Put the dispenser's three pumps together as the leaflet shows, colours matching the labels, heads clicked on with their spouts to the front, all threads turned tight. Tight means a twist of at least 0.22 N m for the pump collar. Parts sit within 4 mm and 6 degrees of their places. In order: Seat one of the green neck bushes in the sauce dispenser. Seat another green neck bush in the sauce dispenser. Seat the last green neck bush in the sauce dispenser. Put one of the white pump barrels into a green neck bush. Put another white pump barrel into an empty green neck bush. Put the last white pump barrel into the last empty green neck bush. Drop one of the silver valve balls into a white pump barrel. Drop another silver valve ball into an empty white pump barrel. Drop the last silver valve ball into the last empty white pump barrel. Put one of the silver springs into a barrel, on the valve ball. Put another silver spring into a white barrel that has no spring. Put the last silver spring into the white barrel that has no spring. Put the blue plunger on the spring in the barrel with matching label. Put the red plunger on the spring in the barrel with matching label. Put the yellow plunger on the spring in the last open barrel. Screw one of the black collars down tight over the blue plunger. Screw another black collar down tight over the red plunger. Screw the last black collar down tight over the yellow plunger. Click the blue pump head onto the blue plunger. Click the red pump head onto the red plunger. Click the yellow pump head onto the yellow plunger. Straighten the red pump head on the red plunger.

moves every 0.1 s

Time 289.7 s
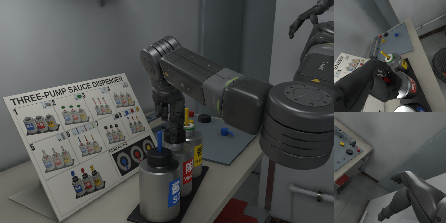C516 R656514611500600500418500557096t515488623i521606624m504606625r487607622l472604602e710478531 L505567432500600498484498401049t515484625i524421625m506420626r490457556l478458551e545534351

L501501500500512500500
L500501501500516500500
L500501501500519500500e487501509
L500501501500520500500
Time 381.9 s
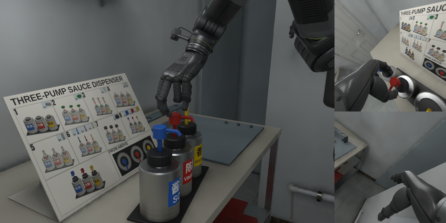C516 R663514628500600500418500558096t515488623i521606624m504606625r487607622l472604602e716477547 L505549433500600503572498569047t515484624i524422625m507423625r490460566l478461559e548467384

L503485517499509499500e494511496
L504495528499514499500
L505502536498518499500
L506508541498520499500
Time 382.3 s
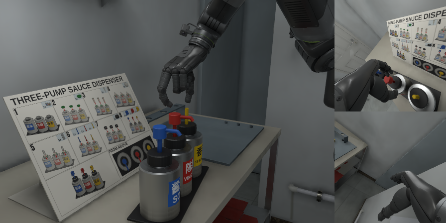C516 R663514628500600500418500558096t515488623i521606624m504606625r487607622l472604602e716478547 L507548445502600500585499553047t515484624i524422625m507423625r490460566l478461559e543471385

L506510541498520499500
L507511540499520499500
L507511540499520499500
L506512540498520500500
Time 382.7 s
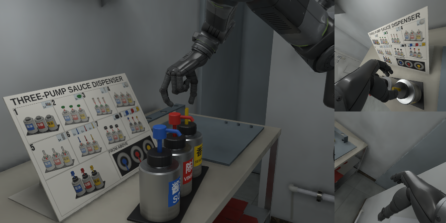C516 R663514628500600500418500558096t515488623i521606624m504606625r487607622l472604602e716478547 L509553461502600497596499527047t515484624i524422625m507423625r490460566l478461559e531477394

L506512540498520500500
L507513540499520500500
L507512540499520500500
L507512540498520500500
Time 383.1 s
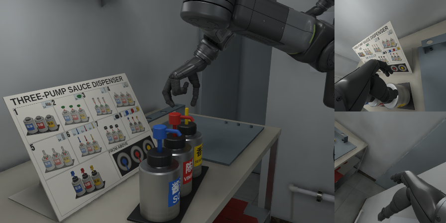C516 R663514628500600500418500558096t515488623i521606624m504606625r487607622l472604602e716478547 L511558477501600493600499499047t515484624i524422625m507423625r490460566l478461559e519490404

L507512540498520500500
L506513539499520501500e483586525
L506513537499519501500e492586527
L508512539499519501500
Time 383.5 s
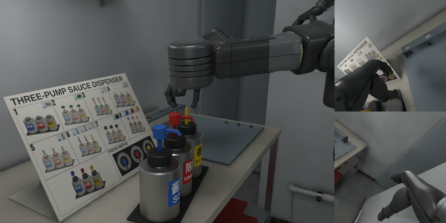C516 R662514628500600500418500558096t515488623i521606624m504606625r487607622l472604602e716478547 L513563493498600491596499472047t515484624i524422625m507423625r490460566l478461559e512521415

L509512540498520501500
L509512540498521501500
L508512539498520502500
L508512539499520502500
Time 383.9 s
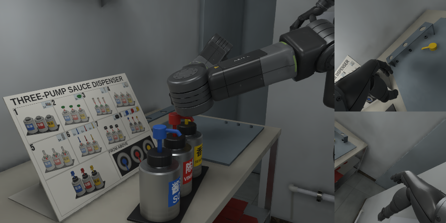C516 R663514628500600500418500558096t515488623i521606624m504606625r487607622l472604602e716478547 L516569509494599488585499447047t515484624i524422625m507423625r490460566l478461559e513539428

L507512539499520501500
L509514541500521500500
L496503501500500500500 B500500499
L494502502
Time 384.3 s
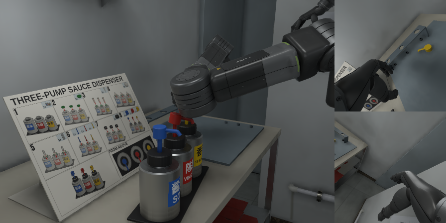C516 R664514627500600501418499558096t515488623i521606624m504606625r487607622l472604602e716478547 L517569511491599488582500443047t515484624i524422625m507423625r490460566l478461559e514541431

hold
L499501501500500499500
hold
L498501501500500500500
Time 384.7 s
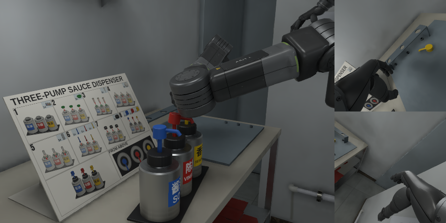C516 R663514627500600501418500558096t515488623i521606624m504606625r487607622l472604602e715478547 L516568511491599488582500443047t515484624i524422625m507423625r490460566l478461559e514541431

Le498494500
hold
Le497492498
L500499500
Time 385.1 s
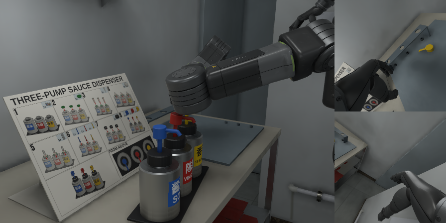C516 R662514628500600500418500558096t515488623i521606624m504606625r487607622l472604602e715478547 L515569512491599488582500443047t515484624i524422625m507423625r490460566l478461559e513539431

hold
hold
hold
Le499496500
